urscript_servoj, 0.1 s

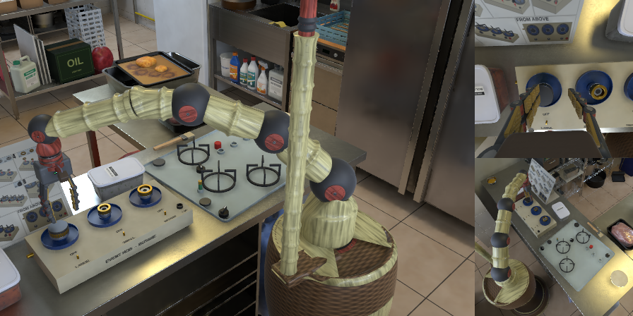R joints -53 48 13 47 0 71 45, 511 639 1035, 0 0 -100, 14 -99 0, 65. Torso joints 254. Camera -733 832 1960, 70 -46 -54, -55 -84 1
servoj([-0.9239, 0.8405, 0.2240, 0.8192, 0.0000, 1.2452, 0.7810])
rq_move(130)
set_torso([0.254])

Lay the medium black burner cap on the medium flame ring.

servoj([-0.8405, 0.7558, 0.2625, 0.9044, 0.0006, 1.2080, 0.6732])
rq_move(133)
